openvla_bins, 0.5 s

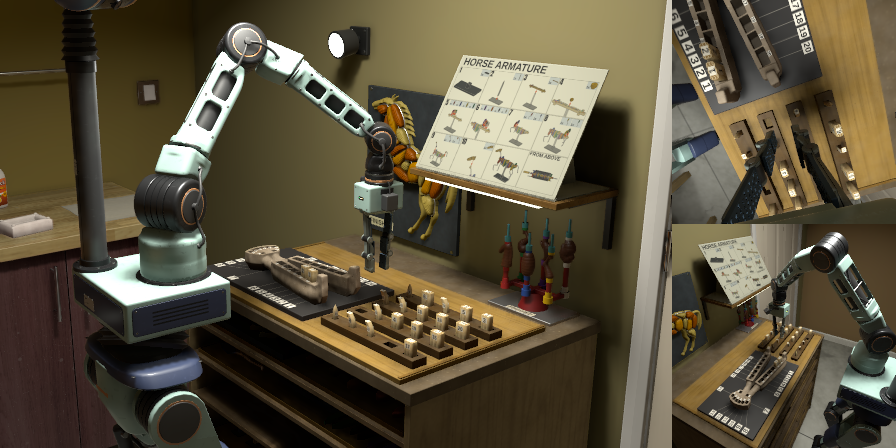R 93 83 1998, -1 96 28, 83 -15 54, 28. Base. Camera 767, 1 -96 -27

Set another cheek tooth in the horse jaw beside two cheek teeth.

215 140 85 128 121 126 52 128 128 128
